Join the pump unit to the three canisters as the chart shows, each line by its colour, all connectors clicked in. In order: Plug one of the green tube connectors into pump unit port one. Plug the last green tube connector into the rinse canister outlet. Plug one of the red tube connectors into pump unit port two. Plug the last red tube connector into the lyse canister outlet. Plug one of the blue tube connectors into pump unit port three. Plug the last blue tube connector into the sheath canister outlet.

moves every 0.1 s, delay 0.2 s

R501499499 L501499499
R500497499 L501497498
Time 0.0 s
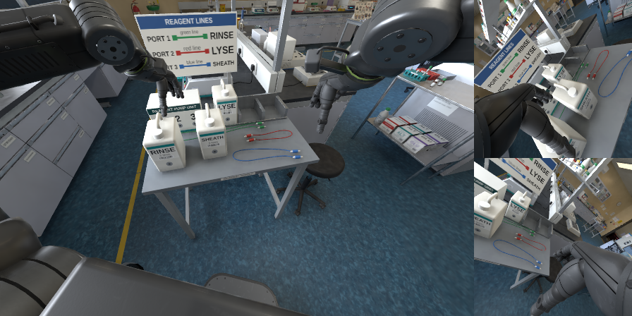C549 R543551323500600500521500598080t513490603i518589604m503590605r489590602l476588586e598500252 L454559351500600500479500402081t513510603i518411604m503410605r489410602l476412586e388523283

R500492499e500492501 L500491498e501492501
R500483498e500483501 L500483498e500483501
R501474498e500475501 L500473499e501474501
R501467498e500472500 L501467499e502470501
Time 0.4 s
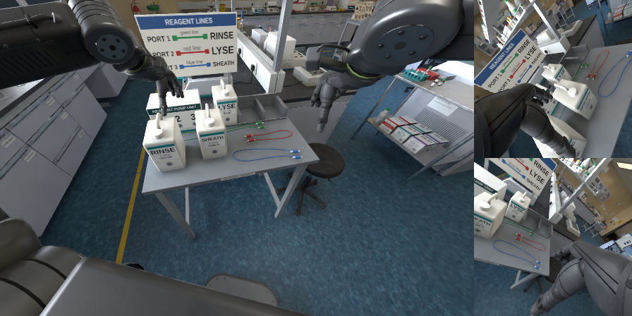C549 R543550323500600500521500598080t513490603i518589604m503590605r489590602l476588586e597500252 L454559351500600500479500402081t513510603i518411604m503410605r489410602l476412586e388524283

R501466498e499472500 L501466499e502470501
R501469498e499473500 L501468499e501471501
R501472499e500473501 L500472499e501473501
R500472499e500473501 L500472498e500472501
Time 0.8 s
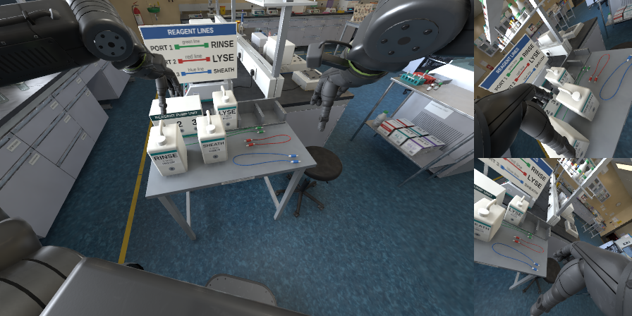C549 R543549323500600500521500598080t513490603i518589604m503590605r489590602l476588586e597501252 L454558351500600500479500402081t513510603i518411604m503410605r489410602l476412586e388524283

R500472499e500473501 L500472498e500472501
R500472498e500473501 L500472498e501472501
R501476498e500474502 L501476498e500473501
R501483498e500478502 L501483499e500478501
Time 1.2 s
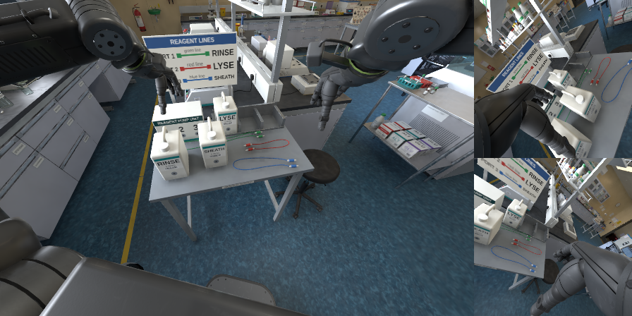C549 R543549323500600500521500598080t513490603i518589604m503590605r489590602l476588586e597501251 L454558351500600500479500402081t513510603i518411604m503410605r489410602l476412586e388524283

L501491499
hold
hold
R500499499
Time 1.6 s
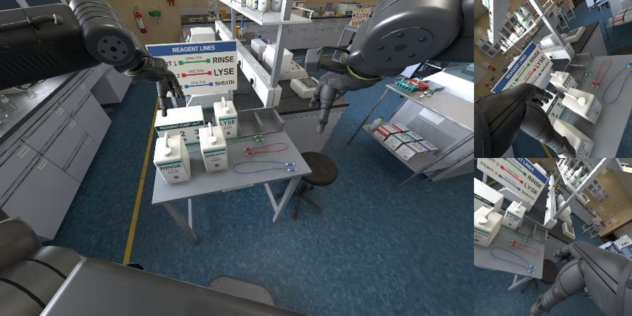C549 R543551323500600500521500598080t513490603i518589604m503590605r489590602l476588586e598500252 L454559352500600500479500402081t513510603i518411604m503410605r489410602l476412586e388523283

hold
hold
B502499501
B507497504
B514494509
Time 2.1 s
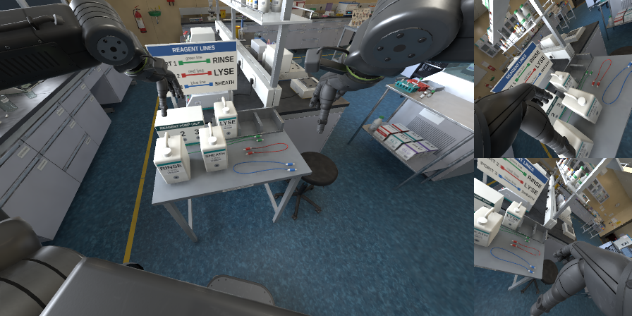C549 R543551323500600500521500598080t513490603i518589604m503590605r489590602l476588586e597500252 L454559351500600500479500402081t513510603i518411604m503410605r489410602l476412586e388523283

B522491514
B530489519
B538486523
B544484526
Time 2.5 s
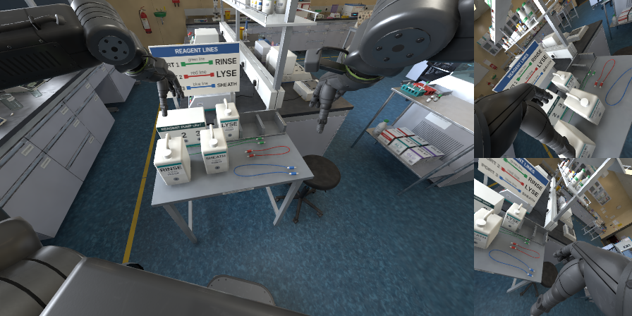C549 R544551324500600500521500598080t513490603i518589604m503590605r489590602l476588586e597500251 L454559352500600500479500402081t513510603i518411604m503410605r489410602l476412586e389523284

B548482529
B552481532
B555479534
B558478535
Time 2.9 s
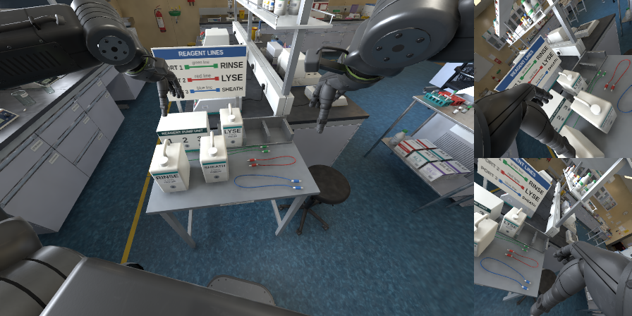C549 R543551324500600500521500598080t513490603i518589604m503590605r489590602l476588586e596500249 L454559352500600500479500402081t513510603i518411604m503410605r489410602l476412586e388523282

B559478536
B559479536
B557480535
B554480533
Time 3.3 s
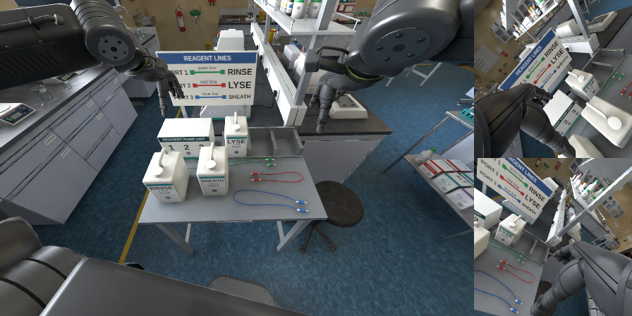C549 R543551324500600500521500598080t513490603i518589604m503590605r489590602l476588586e596500248 L454559352500600500479500402081t513510603i518411604m503410605r489410602l476412586e387523282

B550481531
B546483528
B540485525
B534487521
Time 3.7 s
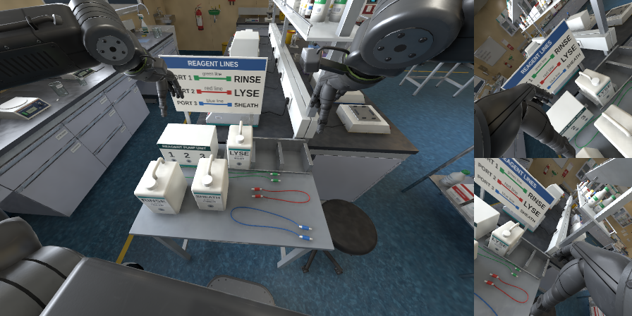C549 R543551323500600500521500598080t513490603i518589604m503590605r489590602l476588586e596500248 L453559351500600500479500402081t513510603i518411604m503410605r489410602l476412586e387523281

B527489517
B519492512
B511496507
hold
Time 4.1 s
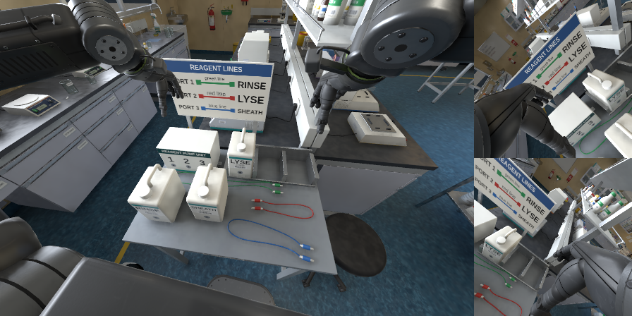C549 R543551323500600500521500598080t513490603i518589604m503590605r489590602l476588586e596500249 L453559351500600500479500402081t513510603i518411604m503410605r489410602l476412586e387523281

hold
hold
hold
hold
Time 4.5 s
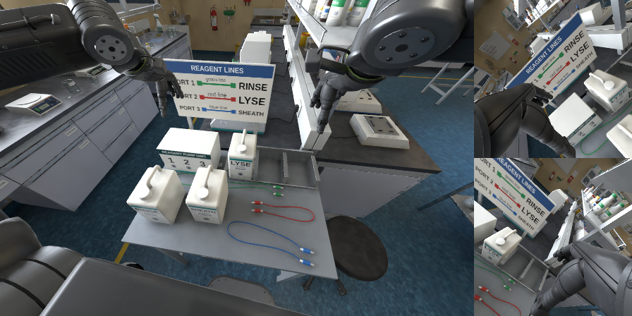C549 R543551323500600500521500598080t513490603i518589604m503590605r489590602l476588586e598500251 L454559351500600500479500402081t513510603i518411604m503410605r489410602l476412586e388523282

hold
hold
Li501500500r500513501l500504502
Li502500500m501500500r500537494l502524506
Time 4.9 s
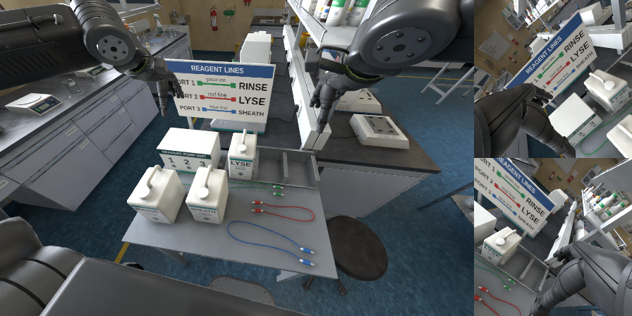C549 R543551323500600500521500598080t513490603i518589604m503590605r489590602l476588586e597500252 L454559351500600500479500402081t513510603i518411604m503410605r489410602l476412586e388523283

Lm502500500r502553471l505549493
Lr502542456l506551470
Lr502521463l504531460
Ll501508469
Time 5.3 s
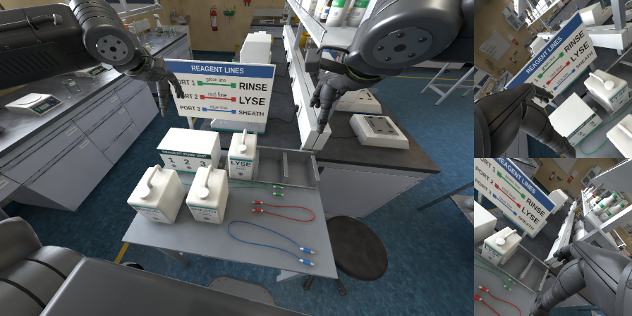C549 R543551323500600500521500598080t513490603i518589604m503590605r489590602l476588586e598500252 L454559351500600500479500402081t513510603i520411604m505410605r490456587l479449588e388523283

Ll500499488
L501500498t500499500i500504501m500502500r500500495l500499496
L509509496t500493501i500510501m500507500
L519521495500500499500t500489501i500514501m500512500
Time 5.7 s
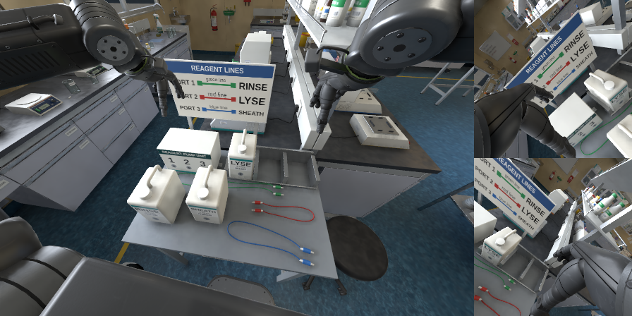C549 R543551323500600500521500598080t513490603i518589604m503590605r489590602l476588586e597500252 L454559351500600500479500402081t513511603i520411604m505411605r491467559l482467551e388523283

L533537494500499498500t500485501i500512500m500512500r500500499e512504520
L543549493t500487500i500511500m500512500
L551558491500499497500t500488500i500511500m500512500
L555563490500500496500t500487500i500512500m500512500
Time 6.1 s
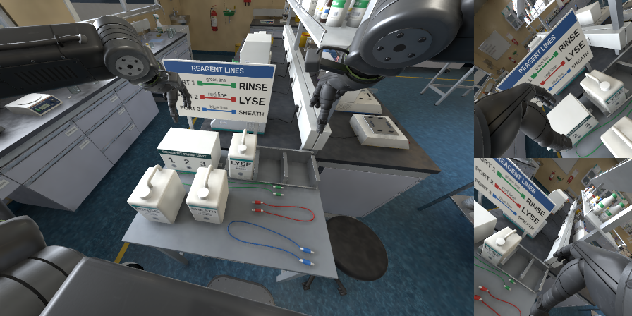C549 R543551323500600500521500598080t513490603i518589604m503590605r489590602l476588586e598500252 L460567351501600500480500402061t513498605i520426605m505423605r491467555l482467550e390523286

L557565489500500496500t500488500i500510500m500512500
L557566489501500496500t500496500i500505500m500505500
L558566489501499496500t500497500i500503500m500505500e553517545
L558566489501499496500i500502500m500501500e557524543
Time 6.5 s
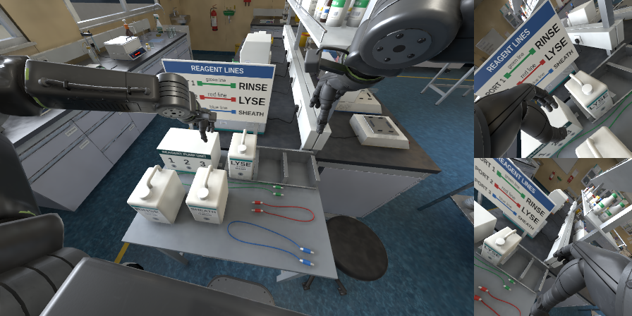C549 R543551323500600500521500598080t513490603i518589604m503590605r489590602l476588586e597500252 L477587348504600499480500402033t513484605i520439606m505437605r491467555l482467550e400525297

L558566490500499496500t501490498i500506499m500506499r500500499l501500499e560532540
L558566490500500496500t500498500i501500500m500501500r500499500l501500500e560539535
L556565491500500496500i500499500e559544529
L554563491501499496500i500497500r500500501e559547522
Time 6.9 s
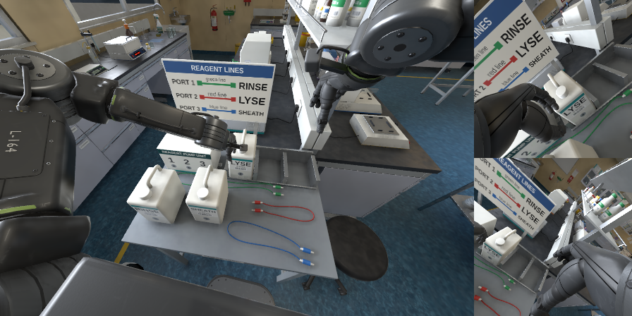C549 R543551323500600500521500598080t513490603i518589604m503590605r489590602l476588586e597500252 L496609345507600499482501402024t513479604i520443605m505441605r491467555l482467550e418531311

Re500500501 L550558493
L546554494501499497500
L544550495500499497500
L544551495500500497500
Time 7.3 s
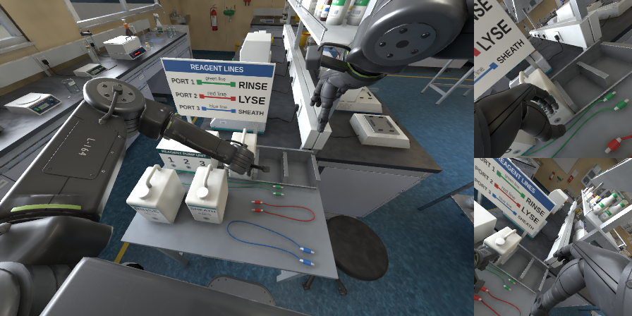C549 R543550323500600500521500598080t513490603i518589604m503590605r489590602l476588586e597500251 L513629342510599499482501402028t513481605i520441605m505440605r492466556l482467550e437545319

L545552496501500497500e538562493
L547553496501499497500e536569486
L542550497501499497500e536561483
L536543497501499497500
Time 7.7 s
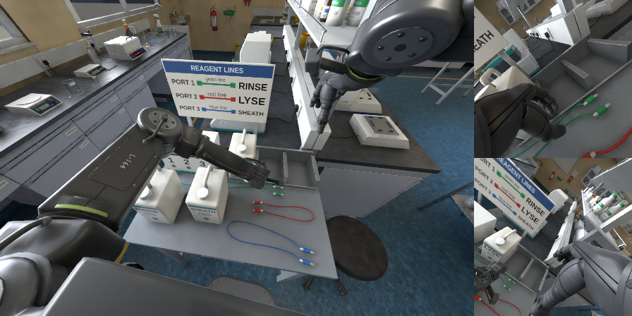C549 R543551323500600500521500598080t513490603i518589604m503590605r489590602l476588586e597500251 L528646341513599499482501402028t513481605i520441605m505440605r492466556l482467550e452561320

L524529498
hold
hold
L500501500
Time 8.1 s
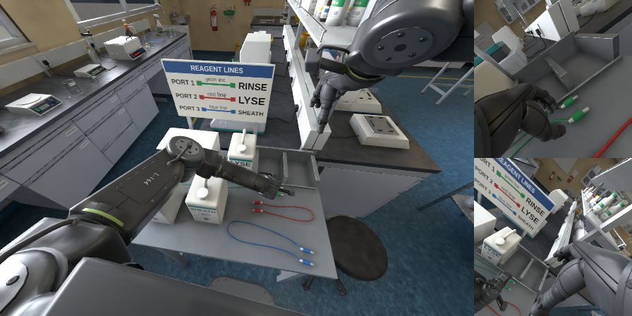C549 R543551323500600500521500598080t513490603i518589604m503590605r489590602l476588586e597500251 L540660340515599499483501401028t513481605i520441605m505440605r492466556l482467550e462578314

hold
hold
L499499499
L501500499
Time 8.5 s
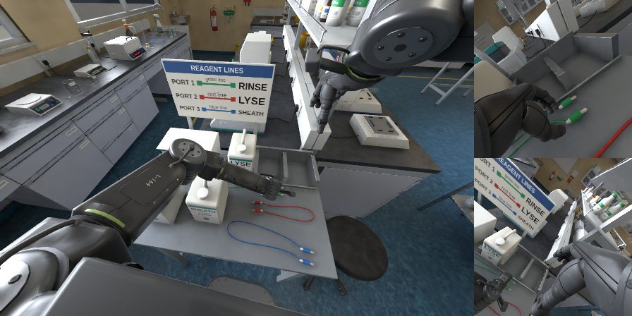C549 R543551323500600500521500598080t513490603i518589604m503590605r489590602l476588586e597500251 L540660340516599499483502401028t513481605i520441605m505440605r492466556l482467550e464579314

L504504498500499500500
L509508497
L511513497
L512515497
L509517497
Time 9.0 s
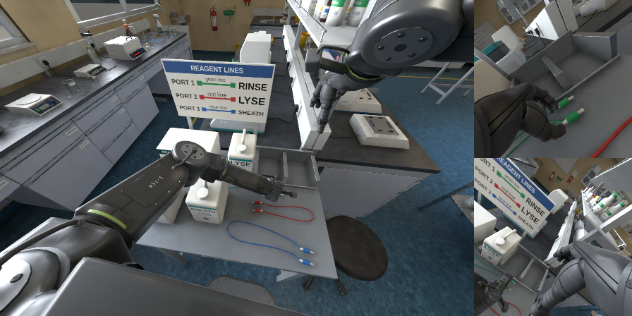C549 R543551323500600500521500598080t513490603i518589604m503590605r489590602l476588586e597500251 L542662340516599499484502401028t513481605i520441605m505440605r492466556l482467550e466580313

L506515498
L502512498500499499500e503516491
L500508499e500514493
hold
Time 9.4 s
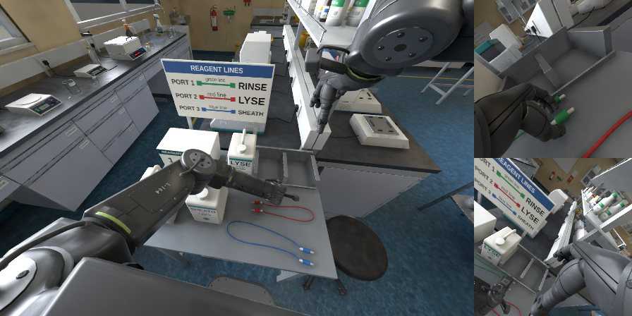C549 R543551323500600500521500598080t513490603i518589604m503590605r489590602l476588586e597500251 L545668339516599499484502401028t513481605i520441605m505440605r492466556l482467550e470585310

hold
L499501499
hold
hold
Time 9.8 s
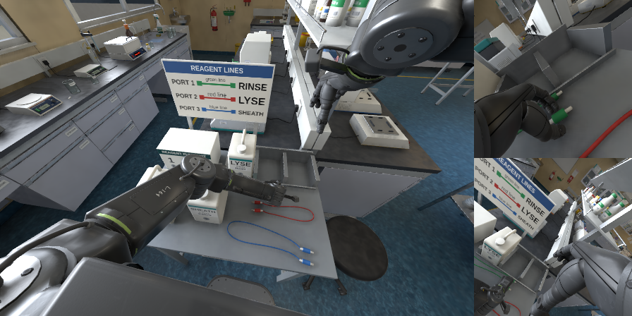C549 R543551323500600500521500598080t513490603i518589604m503590605r489590602l476588586e597500252 L546669339516599499485502401028t513481605i520441605m505440605r492466556l482467550e470588308

Lt500497500i500501500m500501500
Lt500494500i500504500m500504500
L498500499
Lt500494500i500504501m500504501
Lt500495499i500504500m500504500
Lt500495500i500505500m500504501
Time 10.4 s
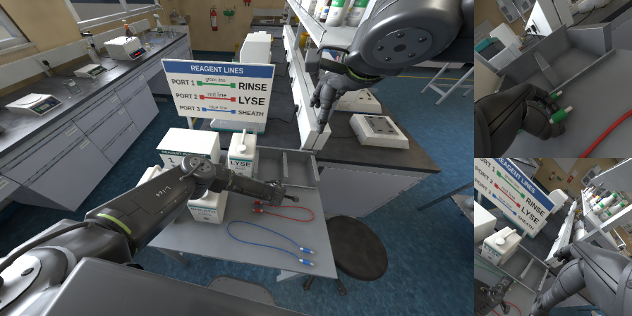C549 R543551323500600500521500598080t513490603i518589604m503590605r489590602l476588586e597500252 L546669339516599499485502401022t513478605i520443605m505443605r492466556l482467550e470588308

Lt500496500i500506500m500505500
Lt500499500i500505500m500504500
Lt500501500i500500499m500505500
Lt500492497i499504498m500503499r500500499
